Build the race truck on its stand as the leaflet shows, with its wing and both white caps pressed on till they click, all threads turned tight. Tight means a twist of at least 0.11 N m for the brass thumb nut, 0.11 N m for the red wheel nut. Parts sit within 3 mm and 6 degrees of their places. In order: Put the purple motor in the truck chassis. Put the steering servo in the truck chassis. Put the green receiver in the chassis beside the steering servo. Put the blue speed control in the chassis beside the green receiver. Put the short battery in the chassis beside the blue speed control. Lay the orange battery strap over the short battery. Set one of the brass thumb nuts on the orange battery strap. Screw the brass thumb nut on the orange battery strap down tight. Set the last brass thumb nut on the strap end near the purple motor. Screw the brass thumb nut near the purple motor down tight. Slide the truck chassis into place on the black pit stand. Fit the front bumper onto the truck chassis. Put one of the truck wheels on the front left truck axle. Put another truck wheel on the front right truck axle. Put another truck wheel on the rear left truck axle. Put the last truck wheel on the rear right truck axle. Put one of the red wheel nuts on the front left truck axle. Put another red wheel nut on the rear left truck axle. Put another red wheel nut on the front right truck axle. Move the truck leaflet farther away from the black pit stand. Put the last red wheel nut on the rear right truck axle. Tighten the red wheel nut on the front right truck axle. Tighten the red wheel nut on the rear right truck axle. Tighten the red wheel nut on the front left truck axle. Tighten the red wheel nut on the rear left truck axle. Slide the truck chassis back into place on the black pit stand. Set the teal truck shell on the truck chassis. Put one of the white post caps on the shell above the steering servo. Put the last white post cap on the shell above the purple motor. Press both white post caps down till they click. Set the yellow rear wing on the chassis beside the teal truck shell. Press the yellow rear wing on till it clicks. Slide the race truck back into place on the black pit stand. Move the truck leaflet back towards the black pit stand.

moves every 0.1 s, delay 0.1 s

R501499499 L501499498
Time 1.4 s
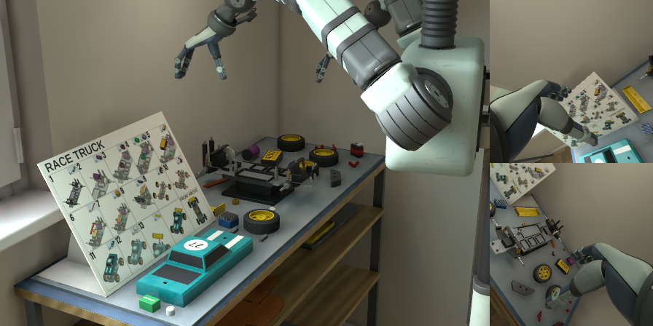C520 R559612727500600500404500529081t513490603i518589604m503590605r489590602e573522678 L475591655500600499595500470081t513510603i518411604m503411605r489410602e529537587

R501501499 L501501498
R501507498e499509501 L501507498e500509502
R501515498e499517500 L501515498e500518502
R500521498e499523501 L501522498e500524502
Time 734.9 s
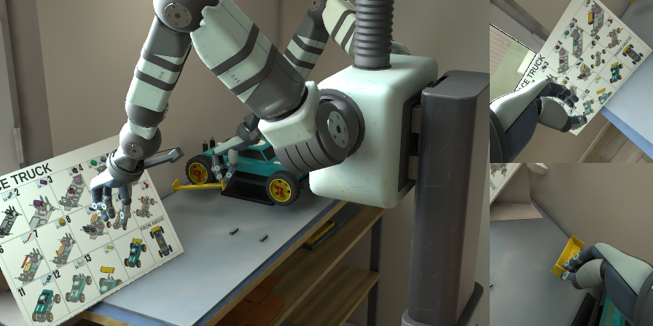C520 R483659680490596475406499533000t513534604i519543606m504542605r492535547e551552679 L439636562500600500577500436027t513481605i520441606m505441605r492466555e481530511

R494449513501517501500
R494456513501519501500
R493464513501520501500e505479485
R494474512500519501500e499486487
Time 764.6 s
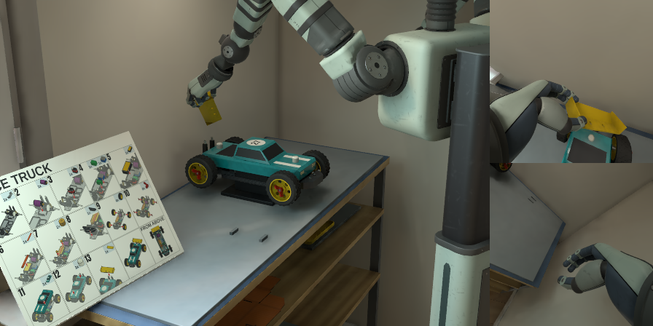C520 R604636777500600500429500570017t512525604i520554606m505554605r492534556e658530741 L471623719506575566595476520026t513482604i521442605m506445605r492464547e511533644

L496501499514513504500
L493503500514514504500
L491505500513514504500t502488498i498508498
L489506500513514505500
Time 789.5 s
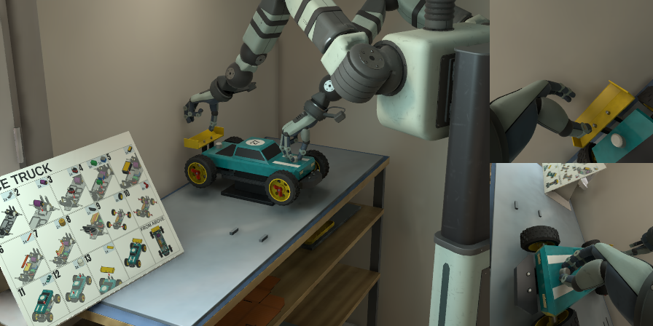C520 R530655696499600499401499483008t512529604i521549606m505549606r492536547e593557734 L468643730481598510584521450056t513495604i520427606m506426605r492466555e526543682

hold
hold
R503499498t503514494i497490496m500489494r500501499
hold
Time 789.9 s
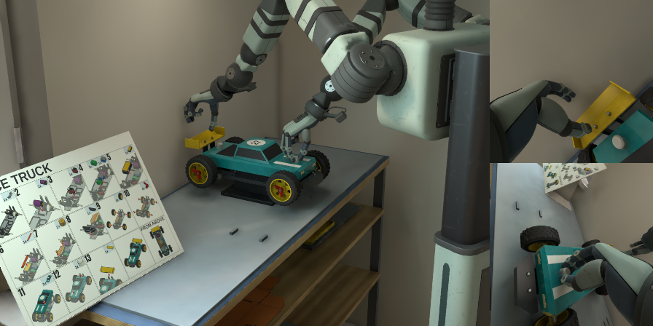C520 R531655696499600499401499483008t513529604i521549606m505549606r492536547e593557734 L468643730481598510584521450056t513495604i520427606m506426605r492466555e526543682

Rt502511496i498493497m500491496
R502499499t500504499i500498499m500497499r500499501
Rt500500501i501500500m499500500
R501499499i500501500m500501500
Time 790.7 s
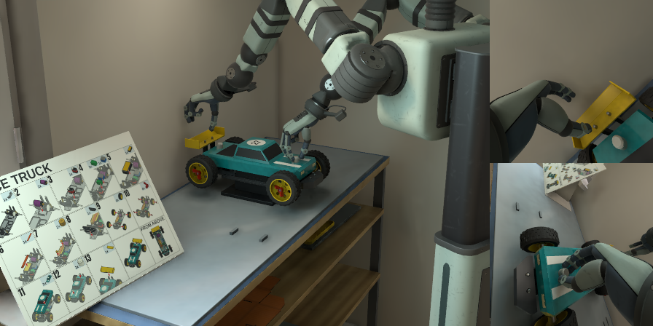C520 R531653696499600499401499483014t512526604i521552606m505552606r492535547e594555734 L468643730481598510584521450056t513495604i520427606m506426605r492466555e526543683

R502479500t500493500i499507500m500508499r500499504
R502485500t500496500m500505499r500499505
Rr500499505
hold
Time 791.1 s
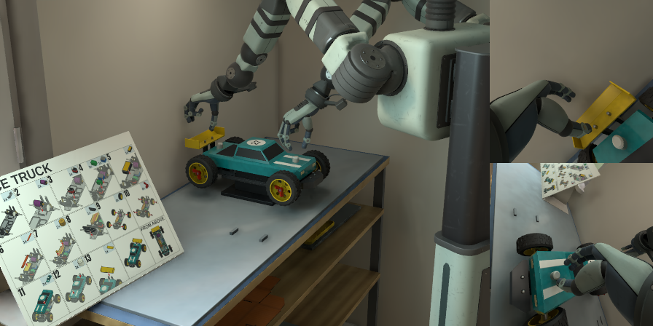C520 R531647696499600499401499483026t512520604i520558606m505559605r492534553e596551733 L468642730481598510584522450056t513495604i520427606m506426605r492466555e526543683

Rm501499500r500500502
hold
Rr500500501
L506496494t500496500i500502500m500504500
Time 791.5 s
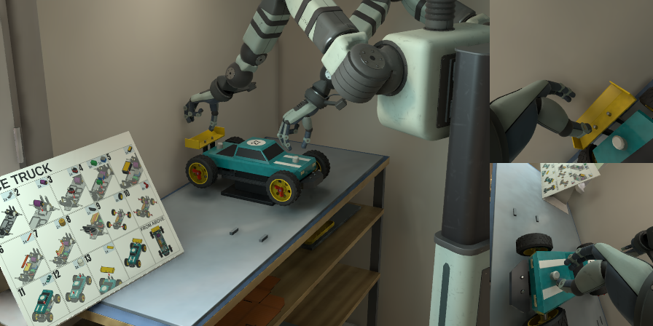C520 R531648696499600499401499483026t512520604i520559606m506558605r492534555e596551733 L468643730481598510584521450056t513495604i520427606m506426605r492466555e526543683

L512492485t500493500i500506500m500507500
L520489473t500490500i500509500
L526488463t500495500i500504500m500505500
L530490458t500496500i500504500m500505500
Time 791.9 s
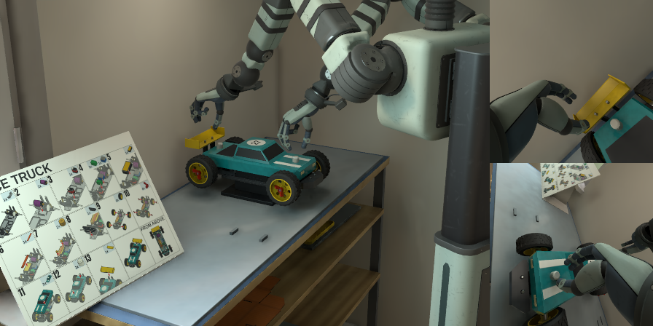C520 R531648696499600499401499483026t512520604i520559606m506558605r492534555e596551733 L475639720481598510584522450040t513487604i520434606m506433606r492466555e530536678

L532492456t500499500m500502500
R501499500 L529494460t500493499i500505499m500503499r500500499
L524496467t500499500i500502500m500501500r500500501
L516497478t500496500i500503500m500503500r500500501
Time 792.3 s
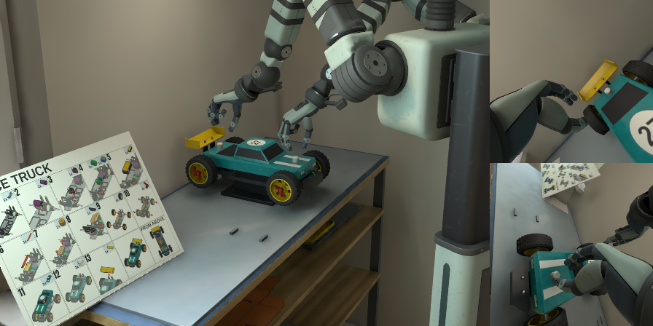C520 R531647696499600499401499483026t512520604i520559606m506558605r492534555e596551733 L486636705481598510584522450033t513483604i520438605m506437605r492466555e534530673

L508498489t500501500i500499500m499500500
Lt500501500i500499500
Lm500499500
hold
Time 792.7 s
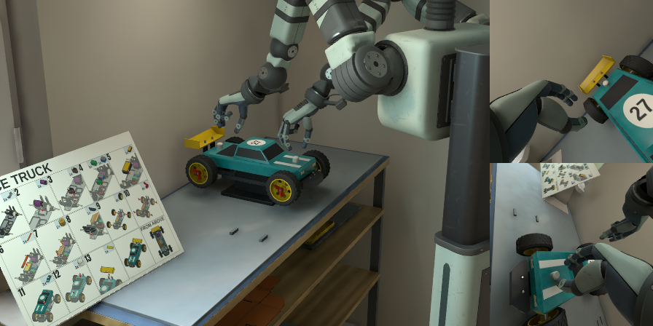C520 R531647696499600499401499483026t512520604i520559606m506558605r492534555e596551733 L488636701481598510584522450033t513483604i520438605m505437605r492466556e535528671

B499502504
B497510515
B495521530
B492532546
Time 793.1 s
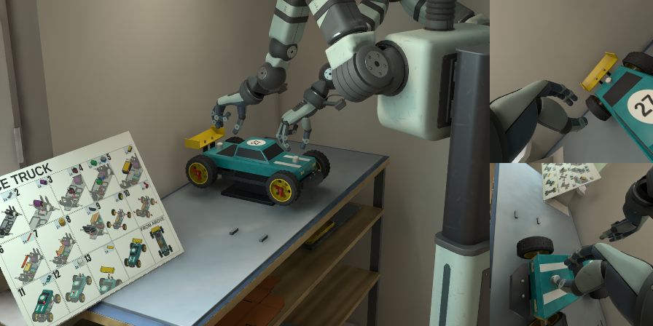C520 R528647691499600498402498479026t512520604i520559606m506558605r492534555e590551729 L485636694480598509586522453034t513484604i520437605m505437605r492466556e532528665

B489540559
B487546568
B486549572
B485549573
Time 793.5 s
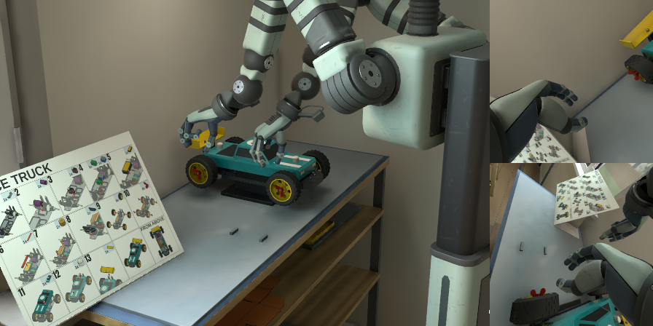C520 R509648657500600499408499461026t512520604i520559606m506558605r492534555e564551708 L466636653479598505593521470034t513484604i520437605m505437605r492466556e519528634

B486546569
B488541561
B491534550
B493524536
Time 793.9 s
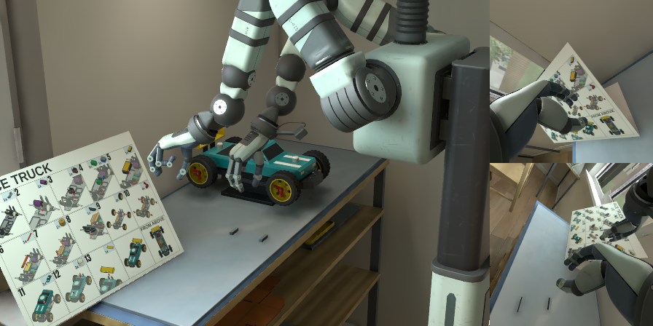C520 R498647623500600499416499445026t512520604i520559606m506558605r492534555e544551684 L457636611479598502597521487034t513484604i520437605m505437605r492466556e513528603

B496513521
hold
hold
hold
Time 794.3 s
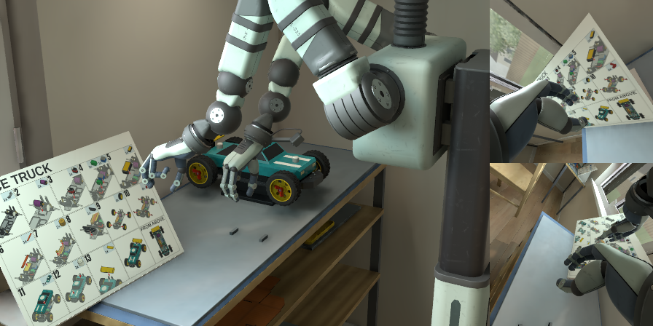C520 R498647617500600498418499442026t512520604i520559606m506558605r492534555e541551679 L457636603478598501597522491034t513484604i520437605m505437605r492466556e512528597

hold
hold
hold
hold
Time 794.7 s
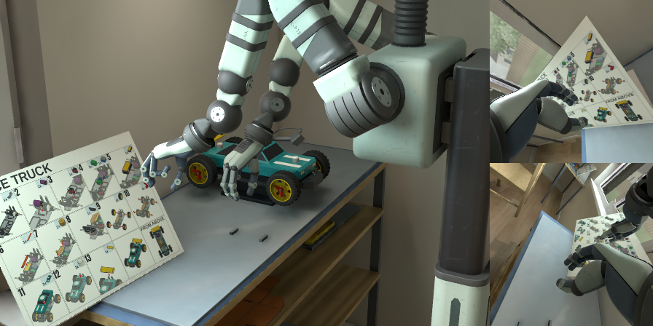C520 R497648616500600499418499442026t512520604i520559606m506558605r492534555e540551679 L457636603479598501597521491034t513484604i520437605m505437605r492466556e512528596

L502499502
hold
hold
L502488508498501500500
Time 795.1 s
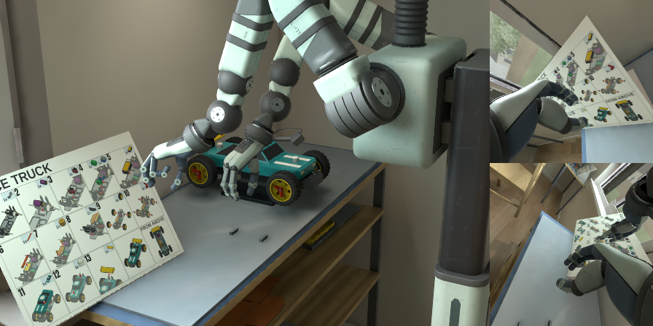C520 R497647617500600498418499442026t512520604i520559606m506558605r492534555e540551679 L457636604478598501597521491034t513484604i520437605m505437605r492466556e512528596

L503476516496502500500
L504464526495502500500
L505458533493503499500
L502455536491504498500
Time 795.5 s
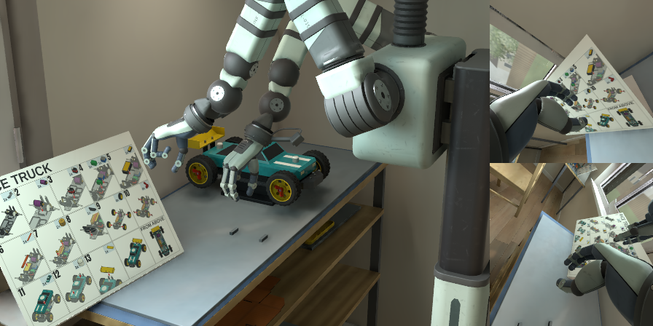C520 R498647617500600499418499442026t512520604i520559606m506558605r492534555e540551679 L457624613479598495597520486034t513484604i520437605m505437605r492466556e526522599

L497457534489505498500e523491496
L487467528486507497500e504498499
L479478521484508496500e493505508
L475487516483509495500
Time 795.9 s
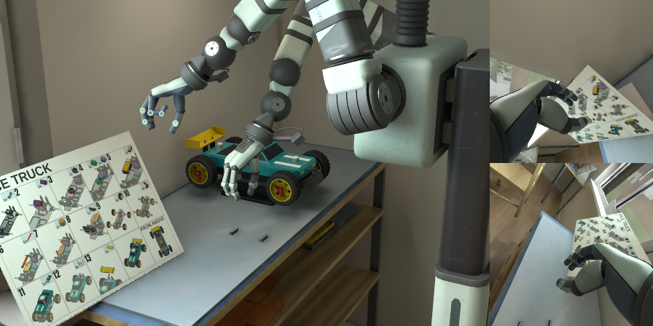C520 R498647617500600499418499442026t512520604i520559606m506558605r492534555e540551679 L453609624482596478596512474034t513484604i520437605m505437605r492466556e531520600

L476491513483509494500
L477493510484509494500
L476495507485510493500
L474498503487511491500
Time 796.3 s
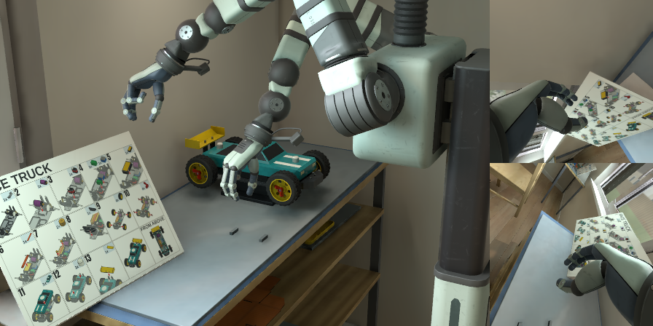C520 R497647617500600498418499442026t512520604i520559606m506558605r492534555e540551679 L442607628487590458592495461034t513484604i520437605m505437605r492466556e525525606

L470501500488512490500
L466503498490512490500
L464504496491513490500
L461506489493513490500
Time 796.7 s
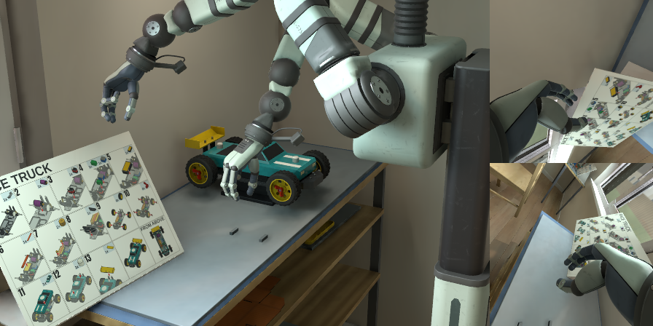C520 R497647617500600498418499442026t512520604i520559606m506558605r492534555e540551679 L430608627492585448583477449034t513484604i520437605m505437605r492466556e516531608

L458508480496511491500
L457509472498508494500
L459510467498506496500
L467509469499504498500
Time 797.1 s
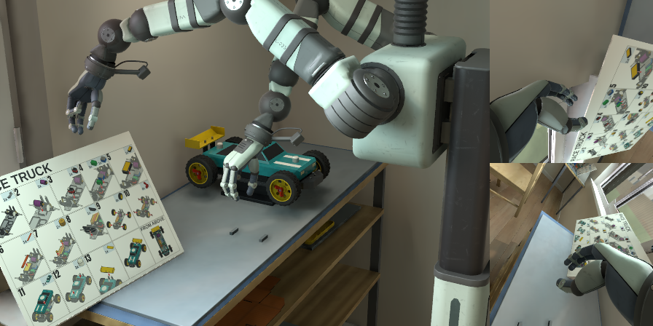C520 R497647617500600498418499442026t512520604i520559606m506558605r492534555e540551679 L412611618494582444572465440034t513484604i520437605m505437605r492466556e501543605

L476506476499502499500
L488502487500501500500
hold
hold
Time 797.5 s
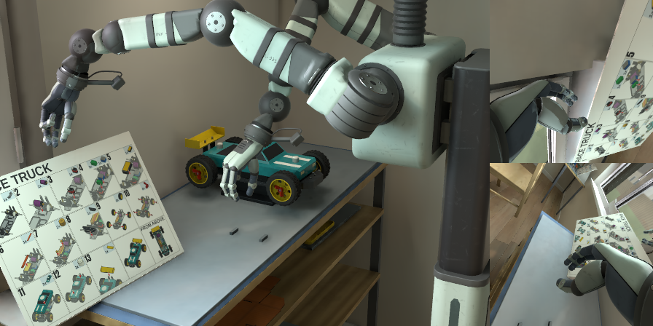C520 R497647617500600499418499442026t512520604i520559606m506558605r492534555e541551679 L403614610494582443569463438034t513484604i520437605m505437605r492466556e491552599

hold
L501507496
L500516491500501500500
L500519488
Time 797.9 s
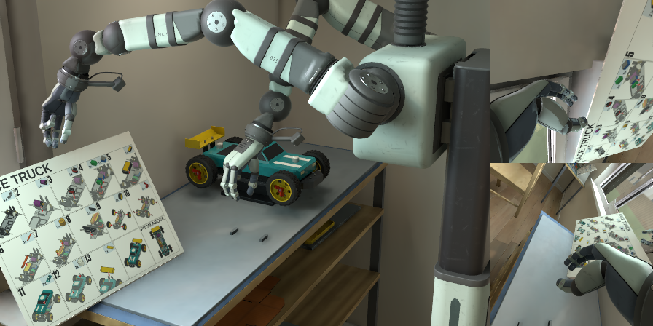C520 R497647617500600498418499442026t512520604i520559606m506558605r492534555e540551679 L403617608493582443569463438034t513484604i520437605m505437605r492466556e491553598

L501516489
L501513491
L501511492
L502506495
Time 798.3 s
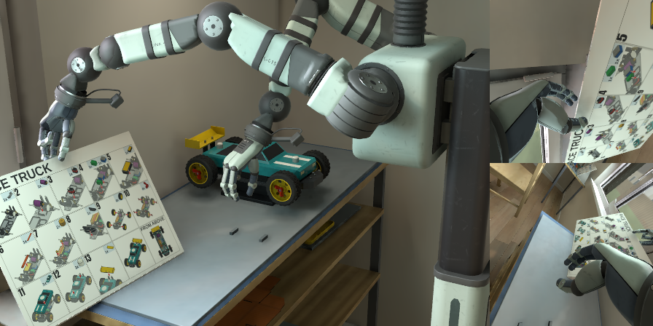C520 R497647617500600498418499442026t512520604i520559606m506558605r492534555e540551679 L402623604493582444569463437034t513484604i520437605m505437605r492466556e489554597

hold
L502499500
hold
L502499500t500499500i500502500m500502500
Lt500495500i500505500m500505500
Li500505500m500505500
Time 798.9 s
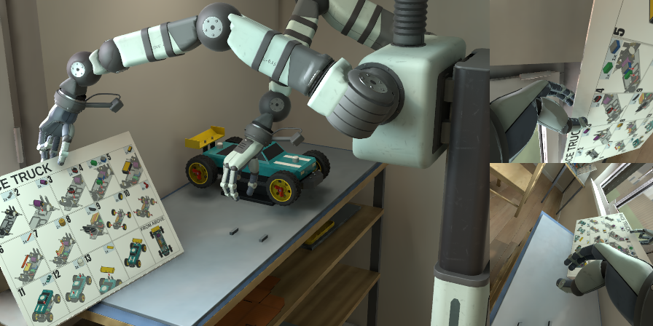C520 R497647617500600498418499442026t512520604i520559606m506558605r492534555e540551679 L402624603493582444569463437032t513483604i520439605m505438605r492466556e489554596

Lt500496500i500505500m500505500
Lt500496500i500505500m500505500
Li500506500m500505500
Lt500496500i500506500m500505500
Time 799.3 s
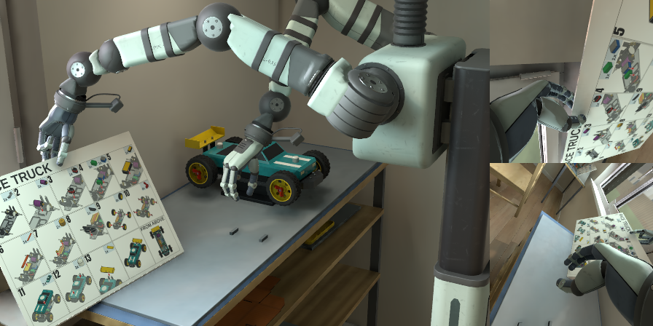C520 R497647617500600498418499442026t512520604i520559606m506558605r492534555e540551679 L402624603493582444569463437020t513478604i520445606m505445605r492466556e489554596

Lt500496500i500506500m500505500
Lt500501500i500506500m500505500
Li500506500m500505500
Li500506500m500505500
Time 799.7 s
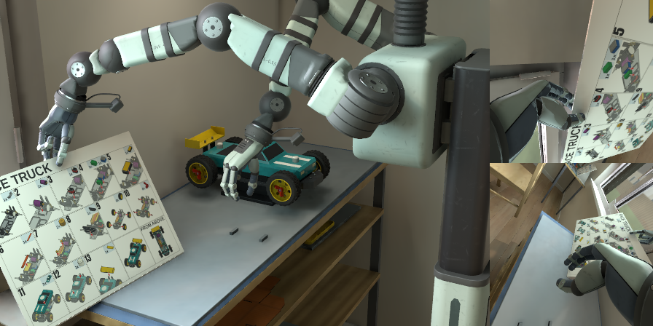C520 R497647617500600499418499442026t512520604i520559606m506558605r492534555e540551679 L402624603493582443569463437012t513476605i520453606m505451605r492466556e489554596

Li500505500m500505500
Lt500497500i499503499m500501500
Lt501491498i499504498m500503498r500500499
Lt500496500i500501500m500503500
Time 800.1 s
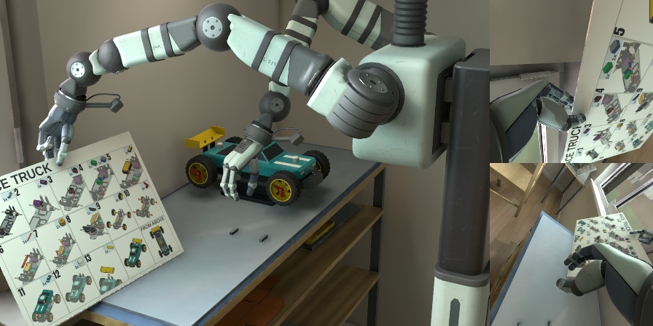C520 R497647617500600498418499442026t512520604i520559606m506558605r492534555e540551679 L402624603493582443569463437007t513476604i520458605m505456605r492466556e489554596

Lt500495499i500502500m500503499
Lt501490497i499504498m499504498r500500498
Lt502484494i498507496m499506496r500500497
Li498506497
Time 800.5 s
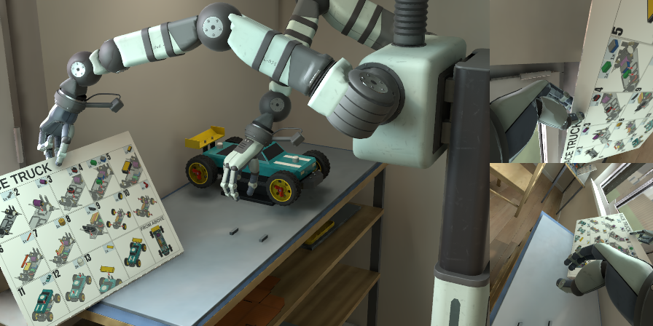C520 R497647617500600499418499442026t512520604i520559606m506558605r492534555e540551679 L402624603493582443569463437000t513472604i519460604m505460604r492466554e489554596

L505497498501500502500i498507497r500500498
L509494495502500503500m500505498r500500498
L514490491504500505500t501487496i497508497r500500498
L519487487505500507500m500506497r500500498
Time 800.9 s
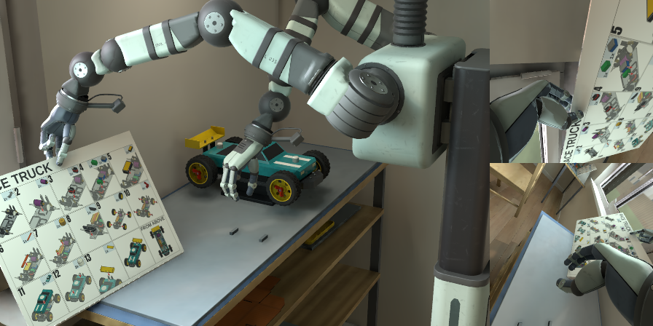C520 R497648617500600498418499442026t512520604i520559606m506558605r492534555e540551679 L403624603491583445569465437000t513471603i521460605m505460604r492466551e491551596

L522485485506500509500
L523486484506500509500r500499498
L522488485506500508500
L520490487506500507500
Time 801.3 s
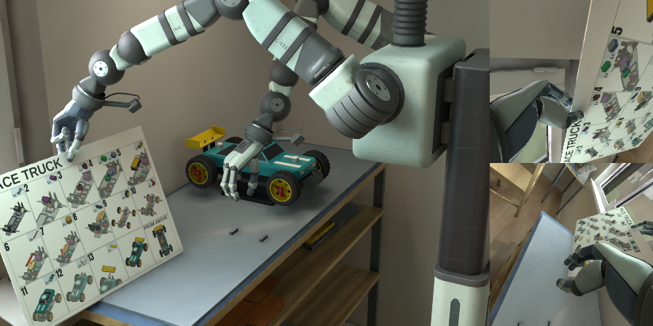C520 R498647617500600499418499442026t512520604i520559606m506558605r492534555e541551679 L411619597482585451572478435000t513472604i519461605m506460604r492466549e499537590

L517491490504500504500
L514490492502500502500t501486495r500499499
L511490494
L510492496
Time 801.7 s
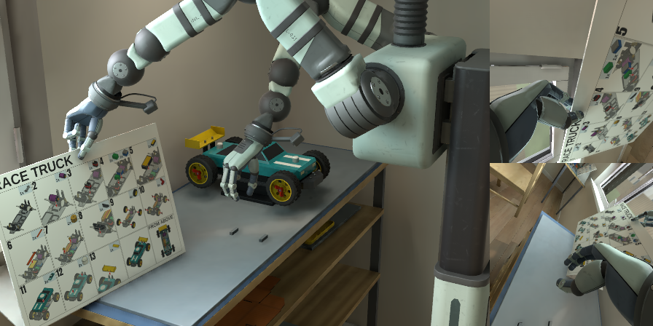C520 R497647617500600499418499442026t512520604i520559606m506558605r492534555e540551679 L417615592476587457574487433000t513472604i519461605m506460604r492465548e505530584

L507495498
hold
L502498501
hold
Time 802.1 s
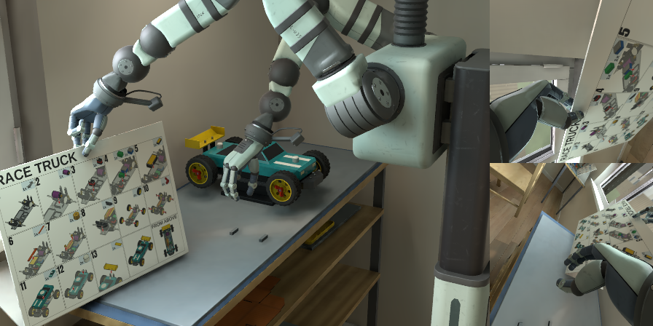C520 R497647617500600498418499442026t512520604i520559606m506558605r492534555e540551679 L420614591476587457574487433000t513472604i519461604m506460604r492464547e507528583

hold
L506498503500498501500
L510498506500495501500
L513497510500493500500
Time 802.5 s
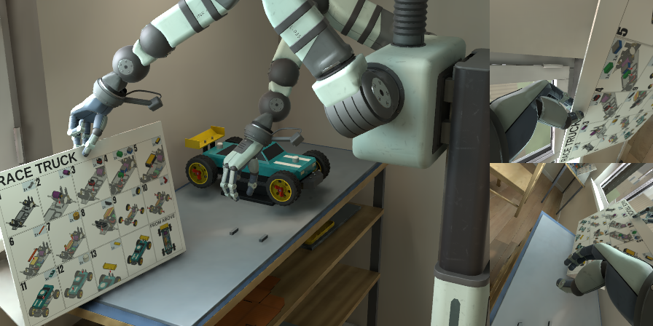C520 R497648617500600499418499442026t512520604i520559606m506558605r492534555e540551679 L421614592476587456575488435000t513472604i519461605m506460604r492464547e508527585

L515497515500493499500i499506497
L517498521500494500500
L517498525500496500500
L517498527500497500500i498504498
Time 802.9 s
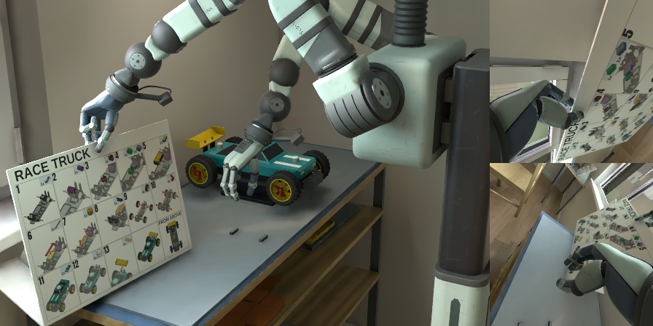C520 R497647617500600499418499442026t512520604i520559606m506558605r492534555e540551679 L426614598480587454581488442000t513472604i520462604m506461604r492464547e512526591

L516498528500498500500
L517498528500498500500
L517499529500498500500t502485495m498507496
L517499528500497500500
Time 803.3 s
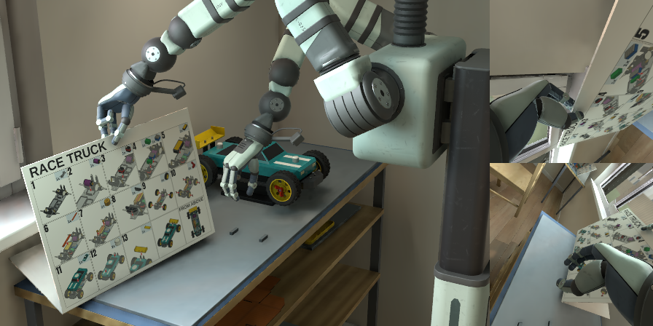C520 R497647617500600499418499442026t512520604i520559606m506558605r492534555e540551679 L432613610482587454582488445000t512472604i519462604m506460604r492464547e517526599

L517499528
L517498529500498500500
L516497528500498500500
L514498524500498499500
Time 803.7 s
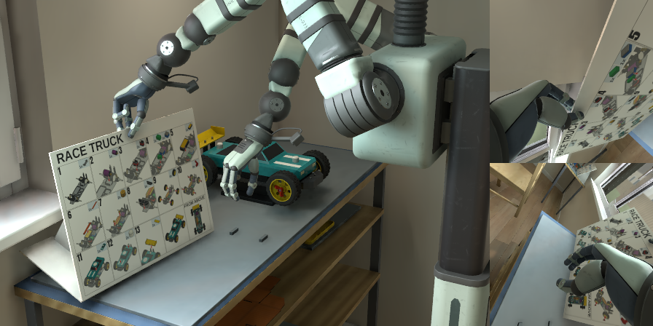C520 R497647617500600499418499442026t512520604i520559606m506558605r492534555e540551679 L439614622483587453584488447000t512472604i519462604m505461604r492464547e521527606

L511499518500498500500
L507502510
L503504504
L498505502499500498500
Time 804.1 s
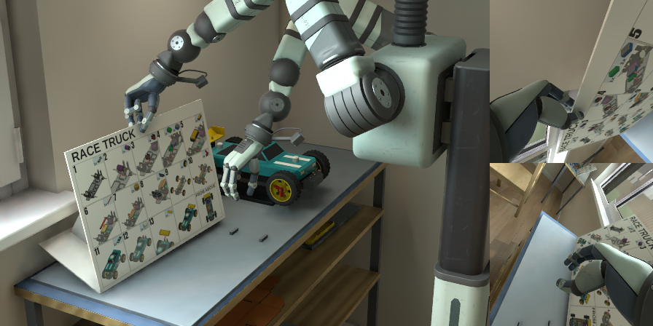C520 R497647617500600498418499442026t512520604i520559606m506558605r492534555e540551679 L442614628485587453585487449000t512472604i519462604m505461604r492464547e523528609

L493506504498500497500
L485507508497500494500
L479508512496500492500
L477510513494500490500
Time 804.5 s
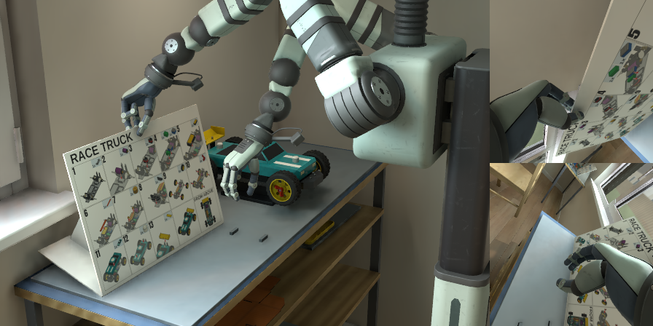C520 R498647617500600498418499442026t512520604i520559606m506558605r492534555e540551679 L438617631490586450584480450000t512472604i519462604m505461604r492464547e516534612

L477511513494500490500
L479512512495500491500
L482511510496500492500t503484494i499502499
L488509507497500494500
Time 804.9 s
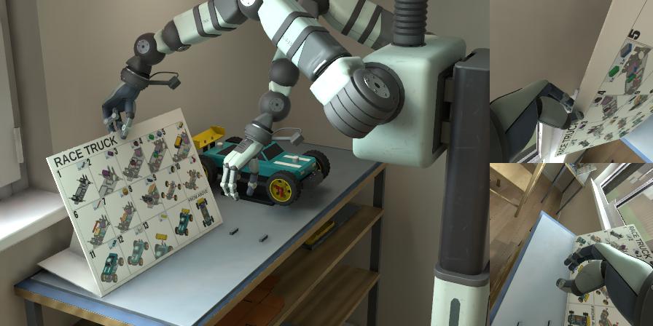C520 R497647617500600498418499442026t512520604i520559606m506558605r492534555e540551679 L428622636502582443581465453000t512472604i519462604m505461603r492464547e505549617

L493506504497501496500
L497503502
hold
hold
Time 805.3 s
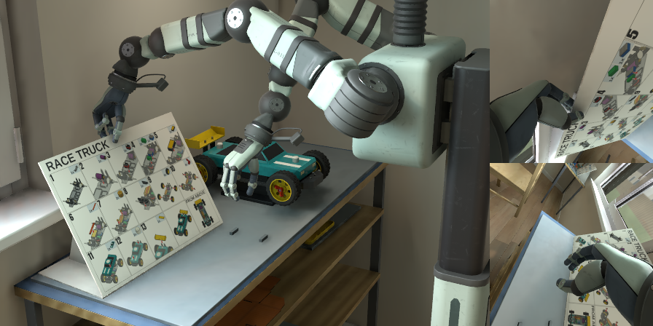C520 R497647617500600498418499442026t512520604i520559606m506558605r492534555e540551678 L425624638507580440578459453000t512472604i519462604m505461604r492464547e502555618

hold
L502500500t502492498i499501500m499503498
Lt500501500i500499500m500501500
Lm500499500
hold
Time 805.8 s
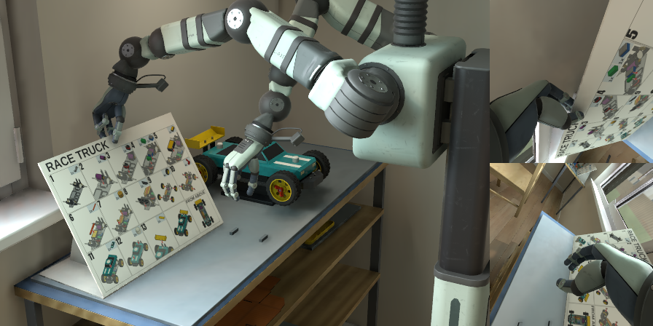C520 R497647617500600498418499442026t512520604i520559606m506558605r492534555e540551678 L425624638506580440578459453000t512474604i519461604m505460604r492464547e502555618

Lt501500500i500498501m500499500
L502499499m500498500
Lt500504500i501493501m500495500
Lt500509500i501486501m500487501r500501504
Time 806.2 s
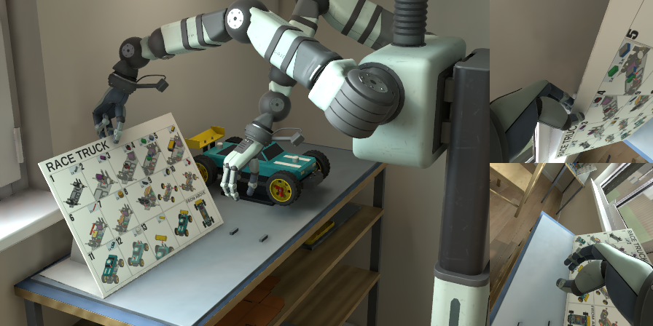C520 R498647617500600498418499442026t512520604i520559606m506558605r492534555e540551678 L425624638506580441578459453004t513475604i519459605m505457604r492464547e502555618

Lt500511500i501482500m500485501r500502505
Li500484499m500486501r500502505
Lt500504500r500501504
Lt500500501r500500503
